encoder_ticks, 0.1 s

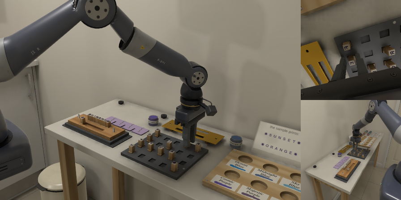R joints 30 67 53 0 60 53, 584 -298 33, 1 0 -100, -99 -13 -1, 26. Torso joints 547. Camera -95 -801 493, 66 66 -36, 71 -70 1
2386,2813,2648,2049,2727,2646,26,547

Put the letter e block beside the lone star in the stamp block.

2386,2813,2647,2049,2728,2646,8,547
